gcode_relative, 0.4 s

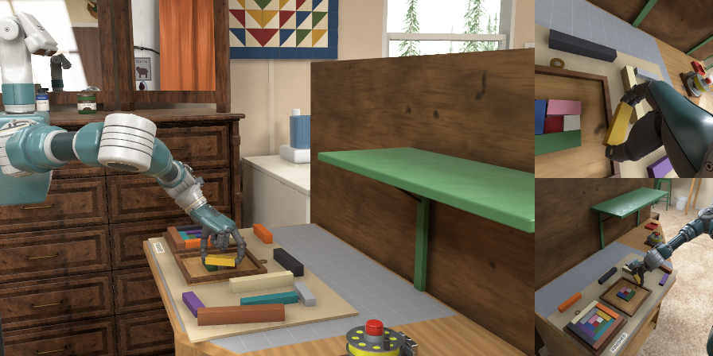R 502 -213 73, 0 0 -100, 84 -55 0, 73, tips 15 3 125, 24 91 126, 6 91 125, -10 43 56, -22 42 51. Base. Camera 198 -1480 517, 31 93 -19, 95 -32 -1

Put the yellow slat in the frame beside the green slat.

G91 G1 X10.8 Y26.9 Z-6.5 A0.2 B-0.5 C23.3 S57.8
M100 (thumb) 0.9 6.2 0.0
M100 (index) -0.8 -4.1 0.0
M100 (middle) -0.2 -3.7 0.2
